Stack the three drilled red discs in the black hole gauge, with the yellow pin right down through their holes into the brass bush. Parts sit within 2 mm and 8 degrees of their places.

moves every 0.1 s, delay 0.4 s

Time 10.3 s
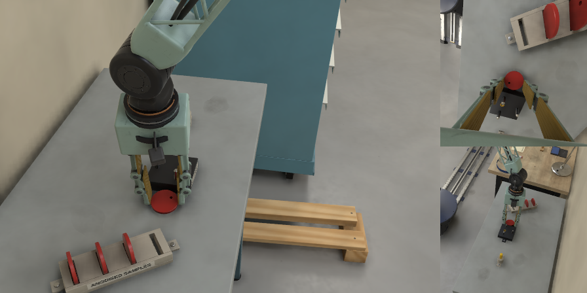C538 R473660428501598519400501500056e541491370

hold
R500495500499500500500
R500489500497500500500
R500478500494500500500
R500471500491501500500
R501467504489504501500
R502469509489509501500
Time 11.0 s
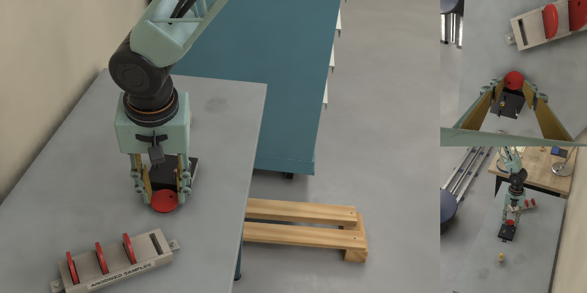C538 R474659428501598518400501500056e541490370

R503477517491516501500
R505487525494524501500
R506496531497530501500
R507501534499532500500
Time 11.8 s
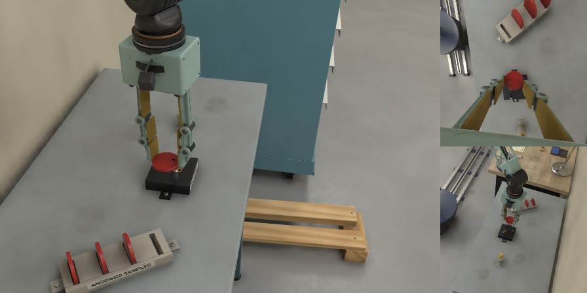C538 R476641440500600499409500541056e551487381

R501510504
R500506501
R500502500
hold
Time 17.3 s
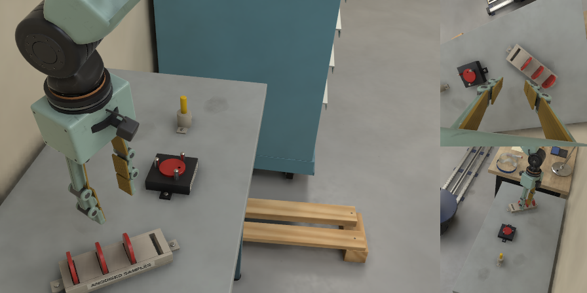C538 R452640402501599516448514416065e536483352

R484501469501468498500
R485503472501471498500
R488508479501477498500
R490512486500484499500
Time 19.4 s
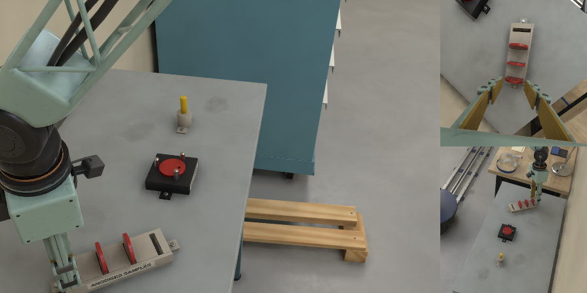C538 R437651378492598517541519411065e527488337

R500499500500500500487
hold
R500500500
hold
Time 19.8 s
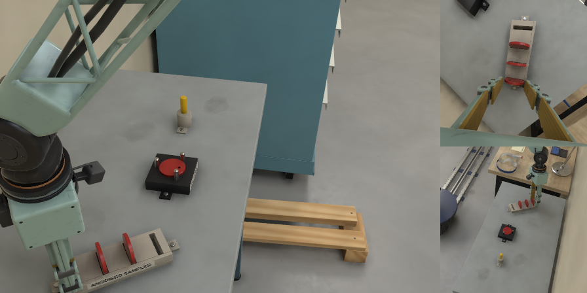C538 R437654378492598517542519411065e526491338

hold
hold
R500500500500500500494
hold
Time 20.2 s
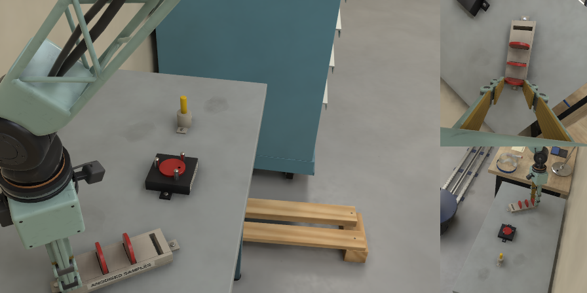C538 R437654378492598517542519411056e526491338

hold
R499495501496500498500
R498491501491500496500
R493493500488500494500
R489500498488500495500
R487506496492500497500
R489507495
R492508496499500501500
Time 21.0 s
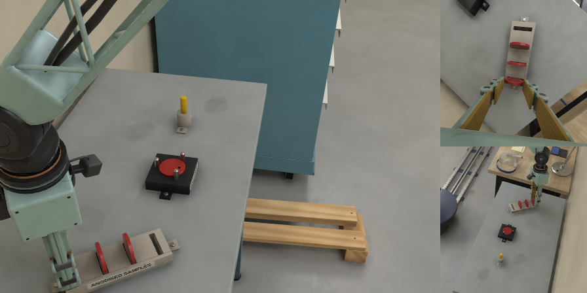C538 R437652378495599512542513410055e526492340

R495509497
R496507498
R498504499
R499497500
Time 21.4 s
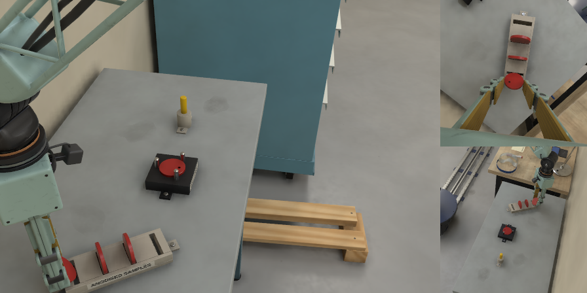C538 R432653377501600500543500410056e523501344

R500490500
R500479500500501500500
R502472502500502500500
R505471507500507499500
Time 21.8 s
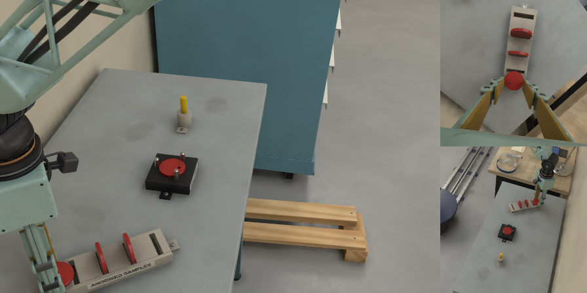C538 R430656376500600500543500410056e522504344

R508475513499514499500
R513485521499523499500
R518492528500529500500
R521497532500533500500
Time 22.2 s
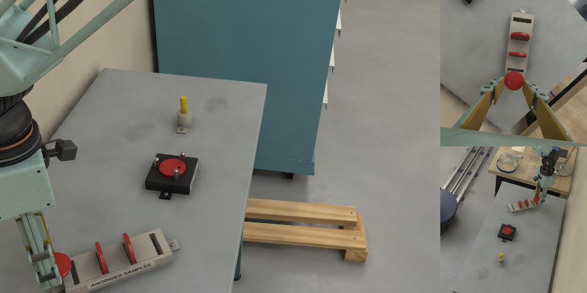C538 R431648376499600500542501409056e524498343

R521500533500535499500
R521501534500535499500
R521501534500535499500
R521500533501536500500
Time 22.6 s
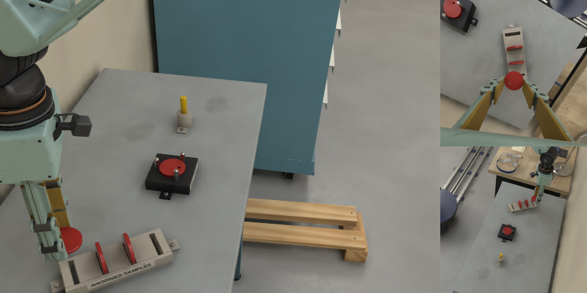C538 R436640385500600500511500401056e529492348

R521500534501536499500
R522500533501535499500
R522500534500535499500
R521501533500536500500
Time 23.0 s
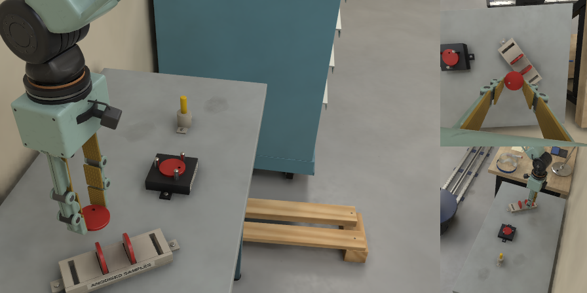C538 R445641399500600499458499409056e534490357

R521501533501536500500
R522501533501536499500
R521500533501535499500
R521500534500535499500
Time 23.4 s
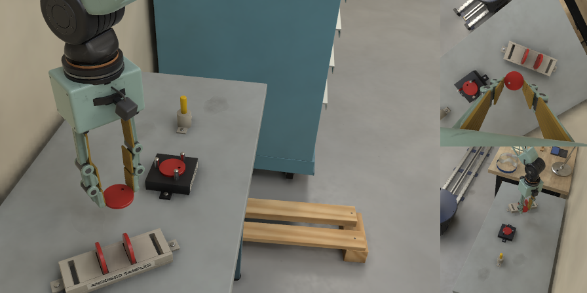C538 R455641414500600500417500445056e539489366

R521500534500535500500
R521501534501535500500
R521502532501534500500
R518504527501529499500
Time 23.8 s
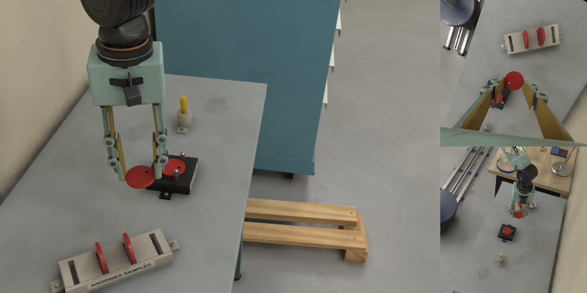C538 R464641428500600500400500496056e545489374

R515507522501524499500
R509510514501516500500
R504511508501508500500
R502509503
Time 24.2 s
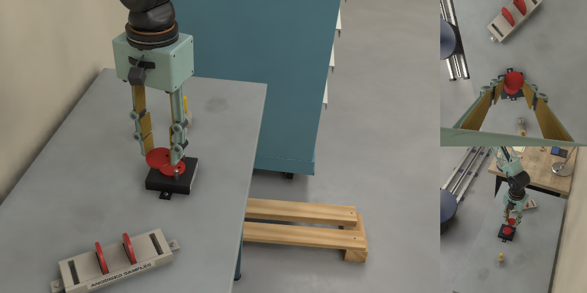C538 R473642443500600499412500548056e550490383

R501506501
R500502500
hold
hold
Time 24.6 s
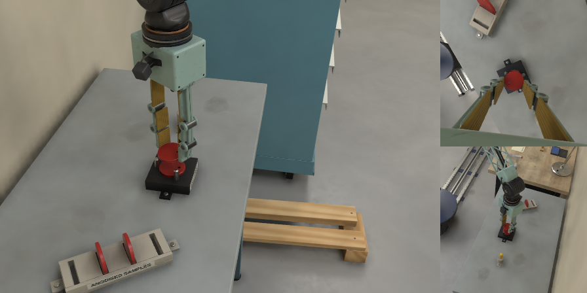C538 R478645450500600499427500569056e552493388

R500500500
hold
R500500500500501500500
hold
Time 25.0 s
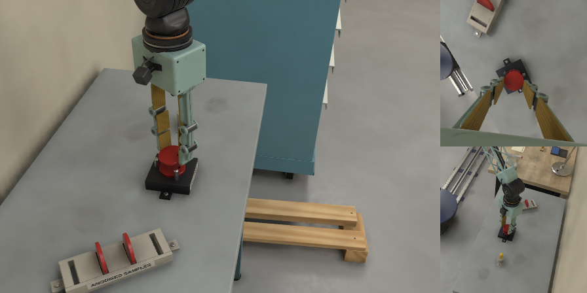C538 R478647450500600500427500569056e552494388

hold
R500502500500499500500
R500505499
R499505499500499500500
R499504500
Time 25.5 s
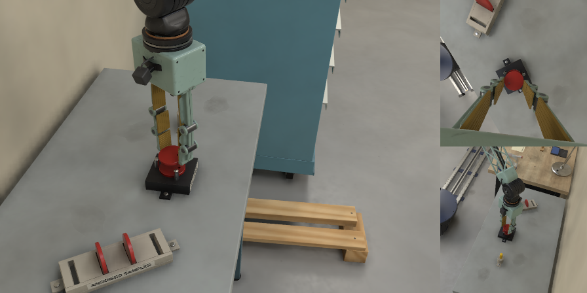C538 R478647450500600500428500569056e552494388

R500506500
R500509500
R500510500
R501510500
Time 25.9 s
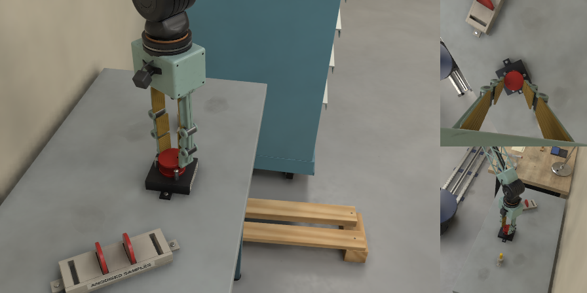C538 R478649449500600500427500568056e551495388

R501508500
R500505500
hold
hold
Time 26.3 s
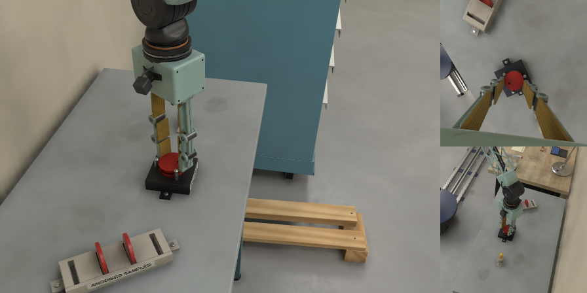C538 R478652450500600500427500568056e550497389

hold
R500500500500500500515
R500500500500500500509
hold
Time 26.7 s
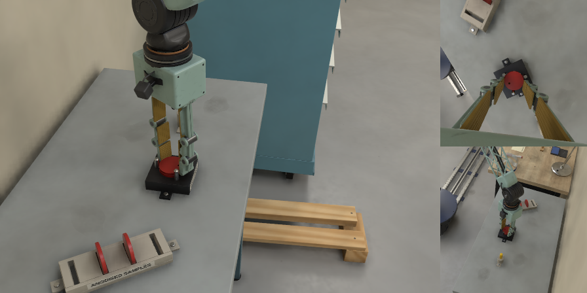C538 R478654450500600500427500568056e550499389

hold
hold
hold
hold
hold
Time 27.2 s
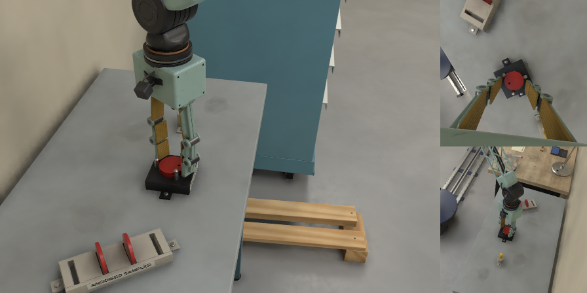C538 R478654450500600500427500568071e550499389

R500496500
R500489500
R499480499
R498474496
R495473488499502499500
R490476479498504499500
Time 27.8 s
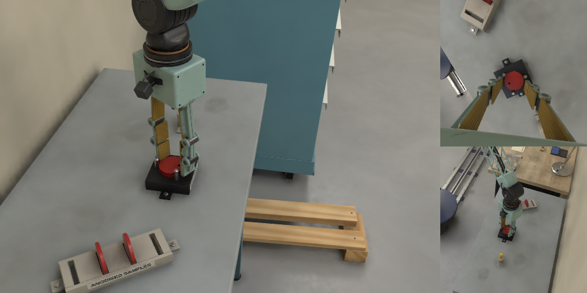C538 R478654450500600500427500568065e550498389

R484486468497506498500
R479494459497507497500
R476499454496507496500
R476501452496508497500
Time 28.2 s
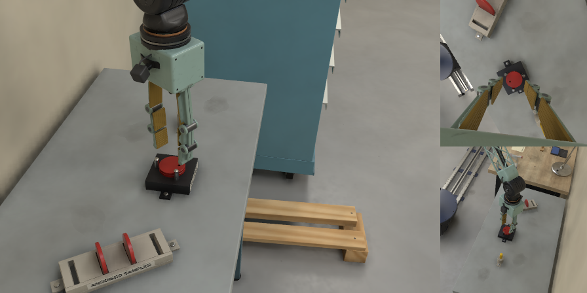C538 R477643447500600500428500569065e552492386

R475502451496508497500
R475501451495508498500
R475501451495509498500
R477502452495509498500
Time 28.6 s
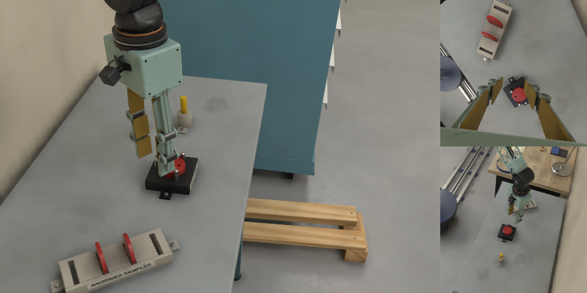C538 R468639431503600496435505576065e546490377

R477502453495508498500
R478504457495507498500
R483508464496506499500
R488512473497504499500
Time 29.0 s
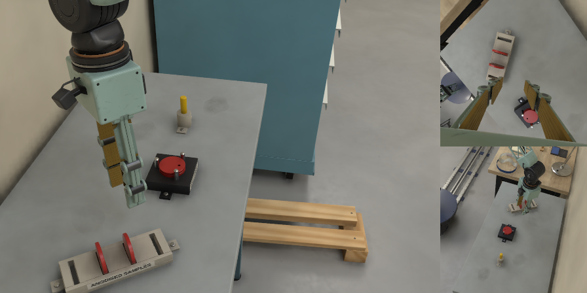C538 R457640410506599490446512583065e538493368

R495515484
R499516492498501501500
R501512497
R501508499
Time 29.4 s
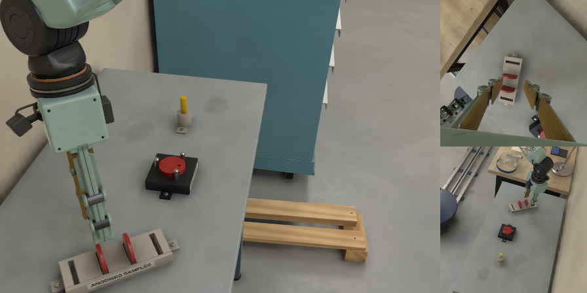C538 R448642391508599485456517588065e532497359

hold
R500501501500500500500
hold
R500500500
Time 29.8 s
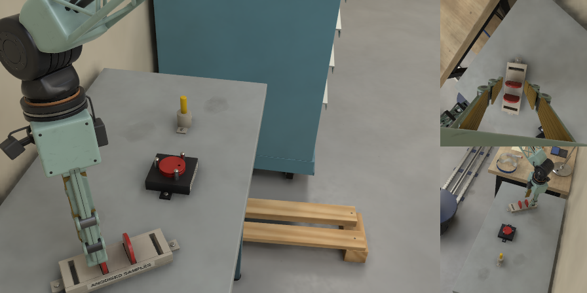C538 R447648386508598483458519589065e529500358

hold
hold
hold
R500501500
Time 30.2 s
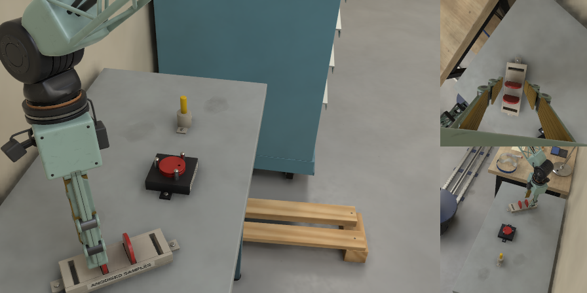C538 R447649386508598483458519589065e529501359

R500503500
R501507499
R501509499
R501509498
R501509498
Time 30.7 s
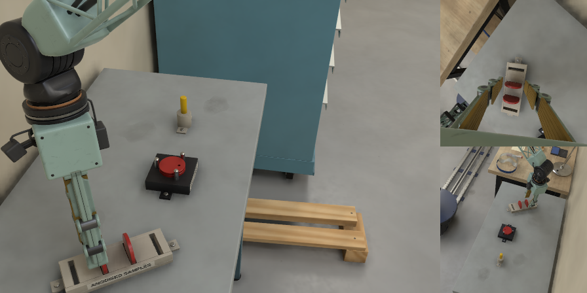C538 R447649386508598483458519589065e529501359

R501507499
R500504500
R500501500
R500500500500500500487
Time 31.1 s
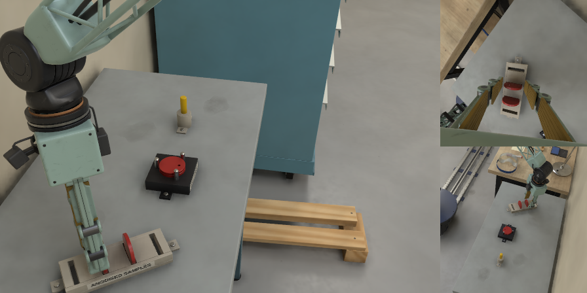C538 R447652386508598483458519589065e528502359

hold
hold
hold
hold
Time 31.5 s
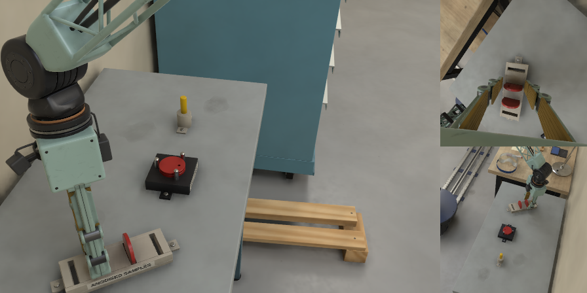C538 R448654385508598483458519589065e528503359

R500500500500500500494
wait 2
R500495499505500502500
R500491498510500505500
R497492494513500506500
R491498492512500505500
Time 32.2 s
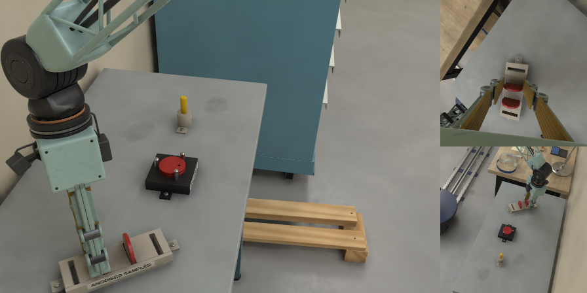C538 R447654385508598482458519589055e528503359

R488503492508500502500
R489505494
R492508496
R494509497
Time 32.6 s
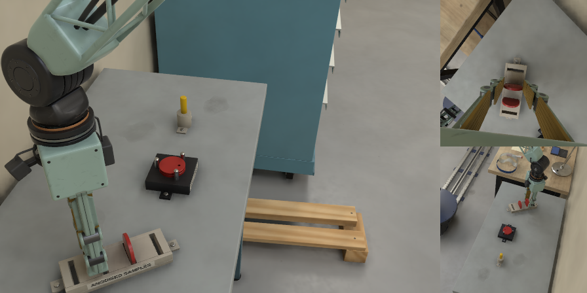C538 R447652384501600495458505590056e530494353

R497506498
R498504499
R499498499
R500490500
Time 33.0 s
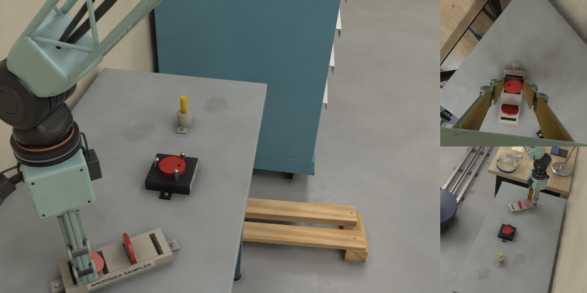C538 R442655382501600500458500591056e527495348

R501479501500499501500
R502472503499498500500
R505471510499493499500
R510476519499487499500
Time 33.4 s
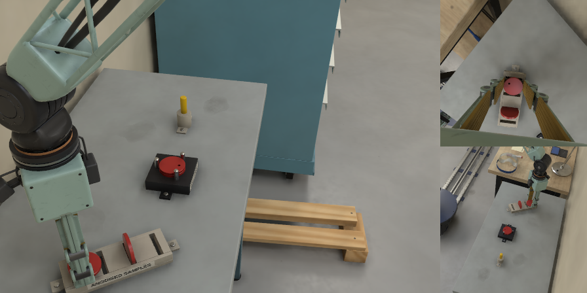C538 R442655381500600500458500591056e527496348

R517484531500480500500
R522492540500474500500
R525499545500470499500
R525500547500468499500
